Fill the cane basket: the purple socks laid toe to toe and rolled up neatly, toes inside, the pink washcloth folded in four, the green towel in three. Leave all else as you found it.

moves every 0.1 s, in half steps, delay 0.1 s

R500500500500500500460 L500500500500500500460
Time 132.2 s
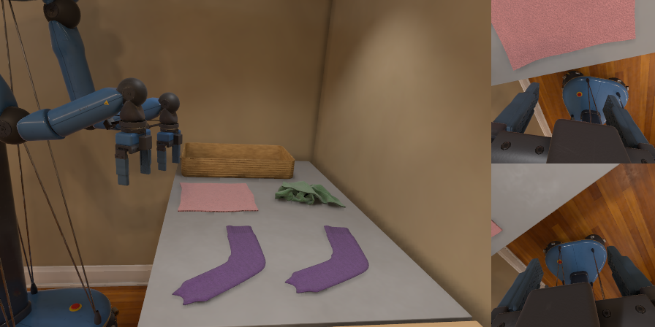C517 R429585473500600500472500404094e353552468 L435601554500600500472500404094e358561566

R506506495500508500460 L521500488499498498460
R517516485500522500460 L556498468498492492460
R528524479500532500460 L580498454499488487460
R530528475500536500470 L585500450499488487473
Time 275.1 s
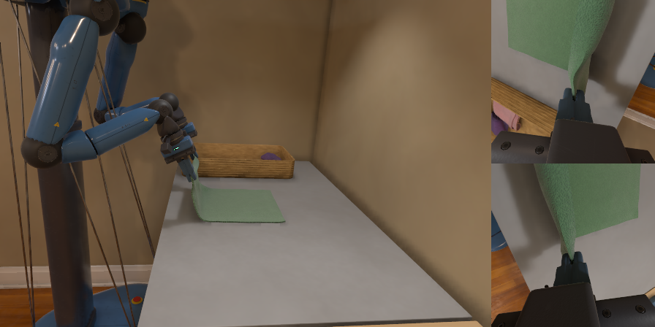C517 R464596507543590505590457511004e378563456 L457596570543590505410543489004e361564599

R500500500499500503500
hold
hold
R503536501496500526500 L504534500498500525500
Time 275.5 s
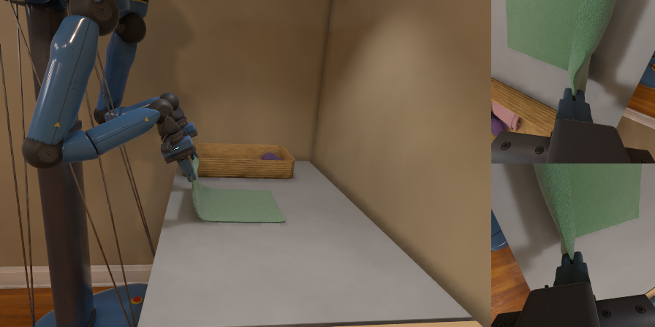C517 R464596507542591505590458511004e379564456 L457596570542590505410543489004e362564599

R507570501494500549500 L512568501495502551500
R521574502495500555500 L526574504493502556500
R532566503495500551500 L537564503495500551500
R545558506495500542500 L546556505497500541500
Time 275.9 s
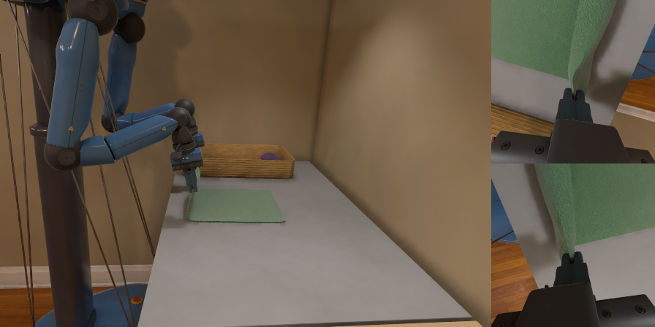C517 R465606507520598502597479512004e389568468 L458606571521598502403521489004e375569589

R553552506495500533500 L556550507495500533500
R561542507496500526500 L561542509497500528500
R568534508497500523500 L568536508498500525500
R575528510497500523500 L572530509497500523500
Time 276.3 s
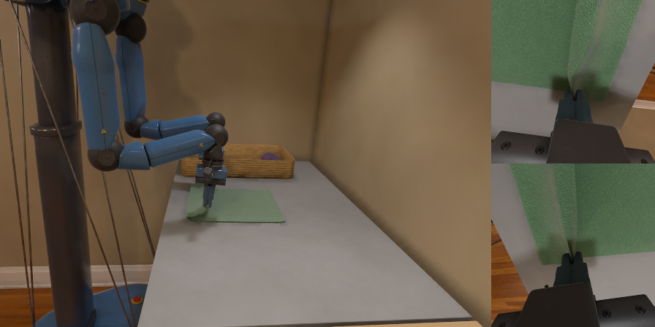C517 R476618508491600499599509512004e410570480 L470618572491600499401491489004e400570584

R572522509497500521526 L570522508498500519526
R544512504 L544512504499500512500
R512504501499500503500
R496498500 L496498500
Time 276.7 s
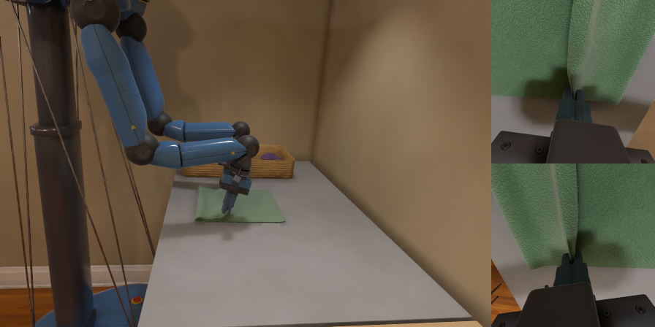C517 R492625510474597497596526512004e430567486 L485625574474597497404474489004e420566582

hold
R497498499
R506498499 L507496501
R532476503500500496500 L533476505502500495500
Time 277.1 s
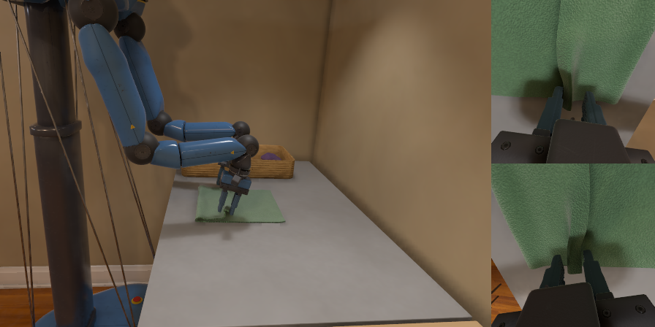C517 R491624510475597497596526512030e430567486 L484624574474597497404474489030e420566582

R559454508501500488520 L558454506501500488520
R577454509502500486500 L574456508501500484500
R584468510501500484500 L584468510501500484500
R589482512502500481500 L591482511501500484500
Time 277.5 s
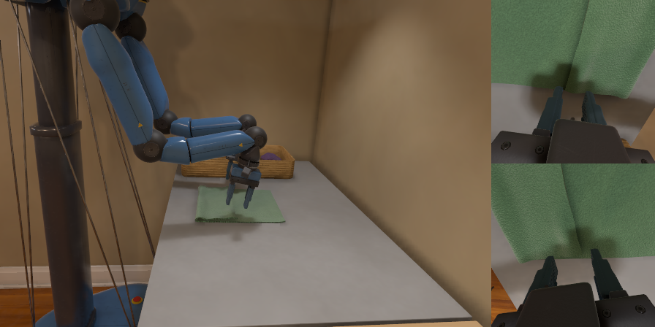C517 R500618511480598497597520512050e437564488 L494618575480598498403480489030e427564582

R594492512503500479500 L594490512502500481500
R595496509502500481500 L593494510503500479500
R588496510502500481500 L587496508502500481500
R553496506 L553498506501500488500
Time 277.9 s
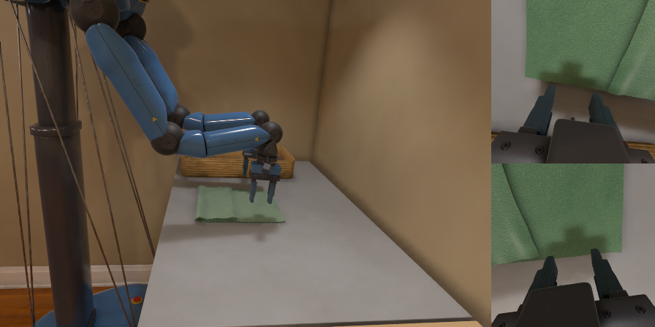C517 R522614514495600499599505512050e449559491 L516614577495600500401495489050e439558582

R516498501 L519498502
hold
hold
hold
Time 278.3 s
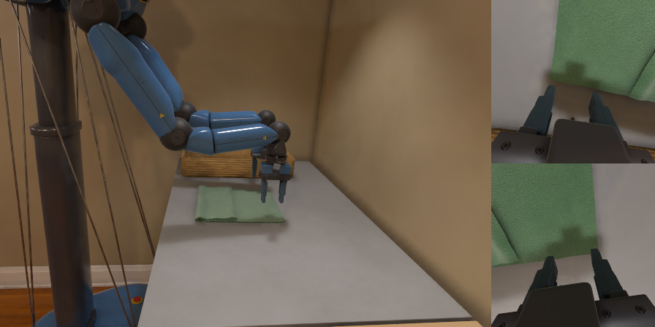C517 R529614515499600500599500512050e453556492 L523614578500600500401500489050e444555582

hold
L500502500
L497502499
hold
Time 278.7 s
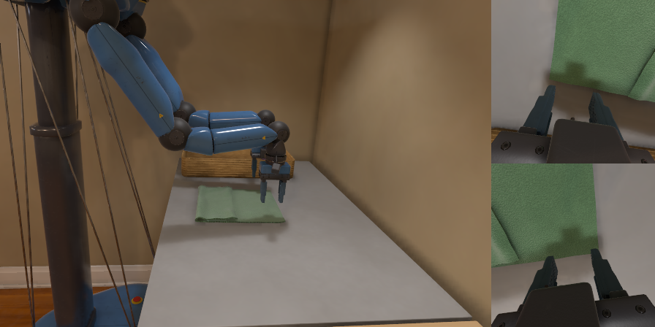C517 R529614515500600500599500512050e453556492 L523614578500600500401500489050e443555582

hold
hold
hold
R518506496500502500500 L516506497
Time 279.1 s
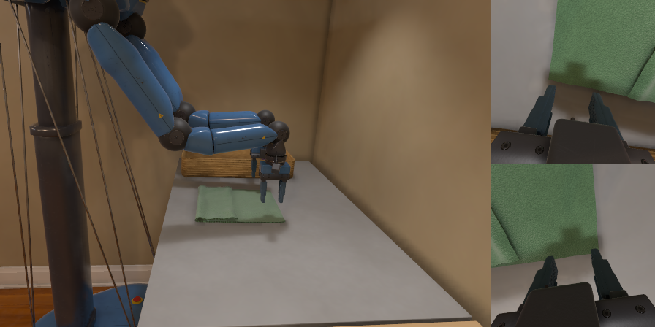C517 R529614515500600500599500512050e453556492 L523614578500600500401500489050e443555582

R535514490500504500500 L532514494500502500500
R535520490500504500500 L534518493
R528524494 L523524494499502498500
R514528498499502498500 L512530497
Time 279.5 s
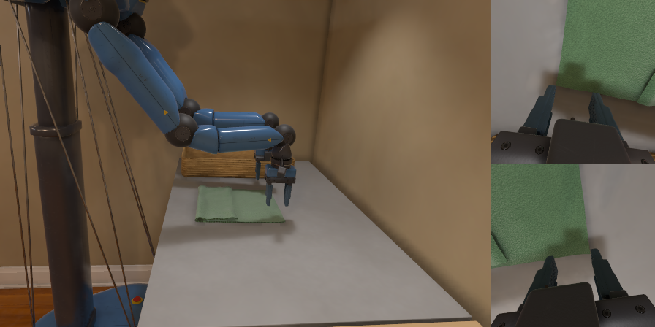C517 R535617513500600500600500510050e458553492 L528617577500600500401500490050e449552582

R504532498 L502534499
R498536501 L498536501500500500500
R498538501 L500538500
R500536500 L502534499
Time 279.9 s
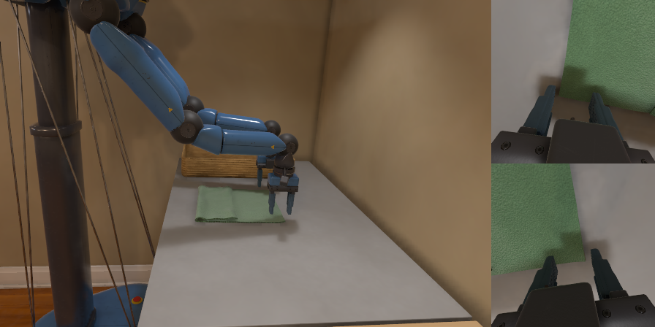C517 R537624513500600500600500509050e461551493 L529625577500600500400500490050e451549581

R500530500500500500486 L499528498500500500486
R497516499 L496516500
R490504498500500500475 L491506500499500498475
R484506499 L484506499
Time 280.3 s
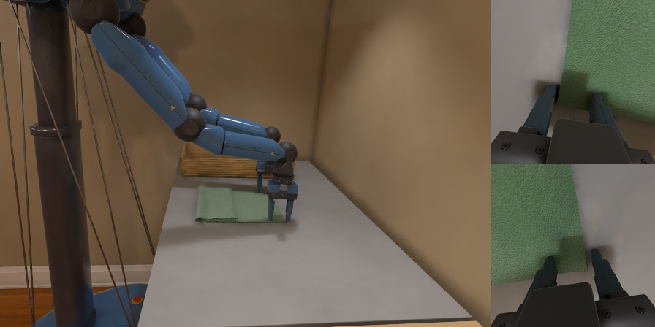C517 R536630513500600500600500509048e462549493 L529630577500600500400500490050e453548581

R484506499502500499490 L479506498500500500460
R479506498500500500490 L479508498500500500490
R477506497500500500490 L481508498500500500490
R484506499500500500492 L487506500500500500495
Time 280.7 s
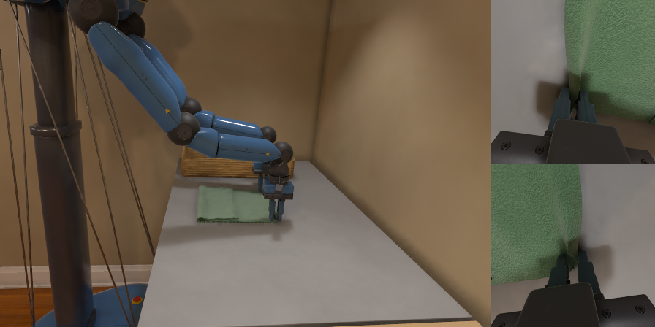C517 R533630513500600500600500509015e458553492 L526630576500600500400500490009e448552581

R493506499500500500493 L491506500
R497506499 L496508500501500502490
L496508500501500502490
R497506499 L498506501500500500495
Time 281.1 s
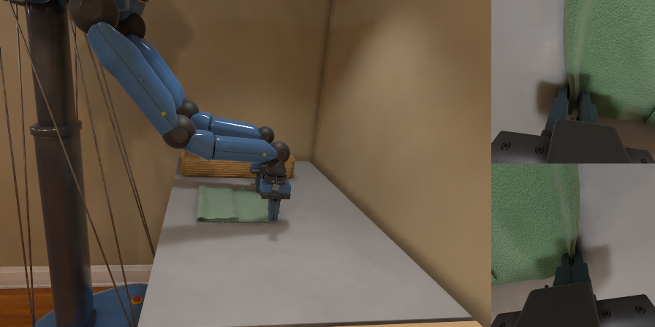C517 R531630512501600500600499509005e456555491 L524630576500600500400500490010e446553581

R493500499 L496502502
R477476497 L478476499
R459448497 L457448498500500500493
R450430497 L447430496500500500492
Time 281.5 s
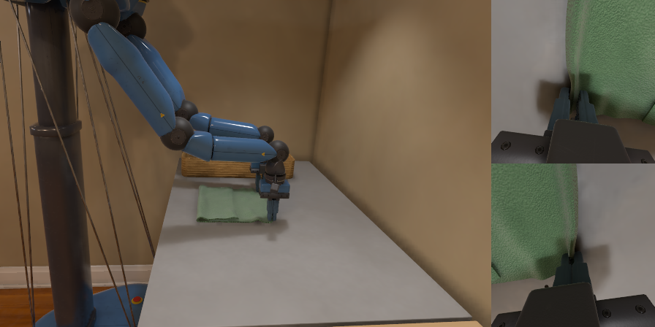C517 R529628512500600500600499509005e453557491 L522628576500600500400500490007e443555581

R450430497 L449430495
R468458497 L468458497
R488486499499500503500
L503500501
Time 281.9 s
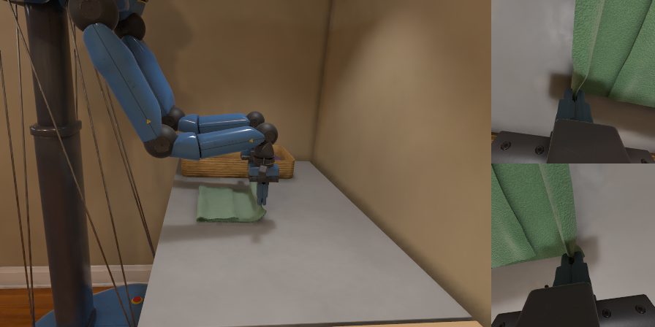C517 R520615511501600500600499509005e443562489 L513615575501600500400501490004e433561582

hold
hold
hold
R497498499
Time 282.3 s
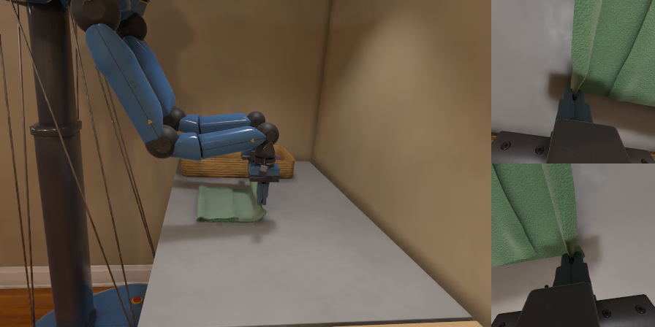C517 R521615511500600500600500509005e444562489 L514616575500600500400500490004e434561582

hold
hold
hold
hold
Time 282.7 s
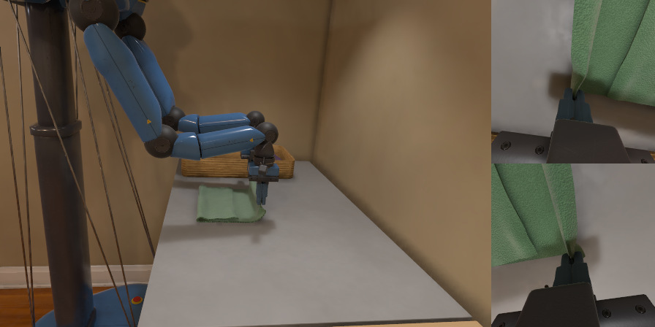C517 R520615511500600500600500509005e444562489 L513615575500600500400500490004e434561582

R473484499502500486500 L472484497501500484500
R447468496504500470500 L447468496502500471500
R431464494503500463500 L431464494503500463500
R429468495502502462500 L429468493504500461500
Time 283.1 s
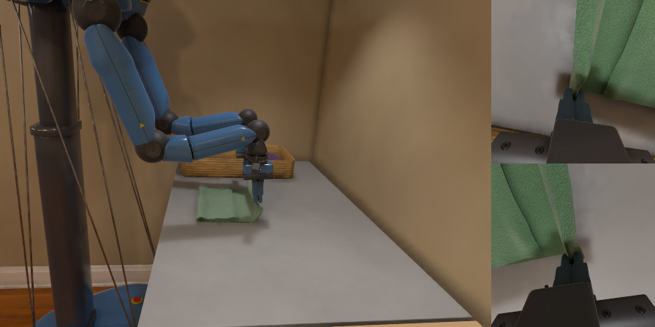C517 R517613511507600501599493509005e433566486 L510614575507600500401507490004e423565582

R431482494504502461500 L431480494504500461500
R436492494504500461500 L436490494504500461500
R438504495502500466500 L438502493504500465500
R438512495502500471500 L438512493504500470500
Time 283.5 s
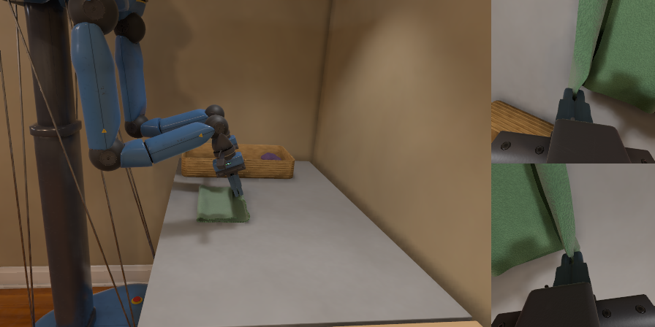C517 R500607510539592504592461508005e406570478 L493607573538592503408539491004e394570585

R440522494503500472500 L440522494503500472500
R444530493504500474500 L445532495502500475500
R449540495503500477500 L450540497502502475500
R454546497501500478500 L454546497503502477500
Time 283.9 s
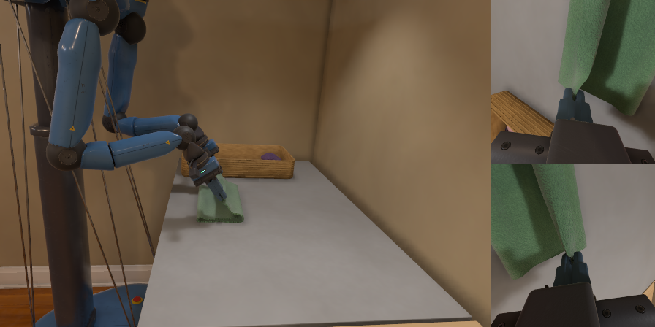C517 R487612508557582505582443507005e385567465 L480612572556582506418557492004e371567592

R459552497502498479500 L461550496501500478500
R465550496502500481522 L467550495502500479522
R479532498501500488500 L479532498
L493510499500500496500
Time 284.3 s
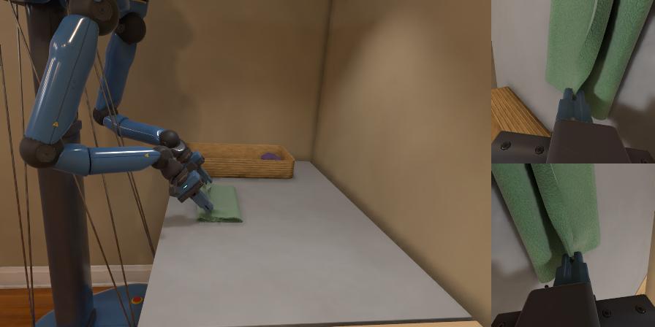C517 R478623508569572506572430506004e378563454 L471623571569572507428570493004e360563600

L500500500
R500500500
hold
R495498498 L496496500501500502500
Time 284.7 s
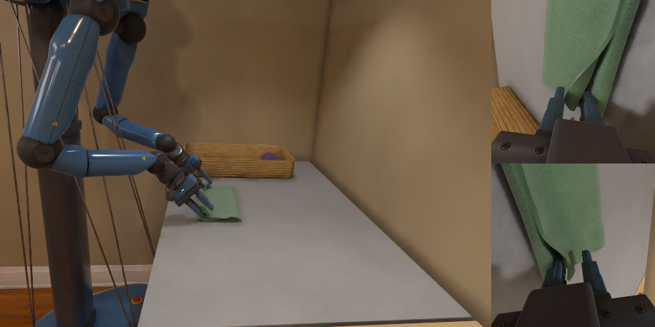C517 R477624508570571506570429506026e378562453 L471624571571570507430571493026e360562601

R472488497500500509500 L473486499500500509500
R452476496498500519538 L452476496498500519538
R449470495498500529500 L447472496498500529500
R457470498498500538500 L456472496498500538500
